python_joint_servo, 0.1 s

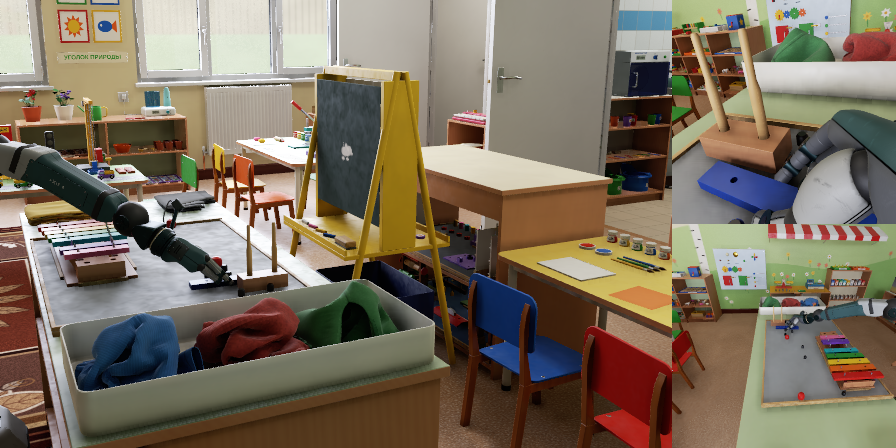R joints -50 73 43 6 63, 581 701 25, -6 74 -67, 100 9 0, 16, tips 16 25 125, 15 68 126, 6 44 74. Torso joints 471. Base. Camera 2058 275 534, -88 41 -25, 42 91 0
arm.servo_j([-0.874, 1.271, 0.758, 0.102, 1.091])
arm.gripper.move(0.016)
arm.move_thumb(0.016, 0.025, 0.125)
arm.move_index(0.015, 0.068, 0.126)
arm.move_middle(0.006, 0.044, 0.074)
torso.move(0.471)
base.move(0.000, 0.000, 0.000)

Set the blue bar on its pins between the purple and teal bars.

arm.servo_j([-0.874, 1.273, 0.756, 0.103, 1.091])
arm.gripper.move(0.001)
arm.move_thumb(0.015, 0.028, 0.124)
arm.move_index(0.016, 0.064, 0.125)
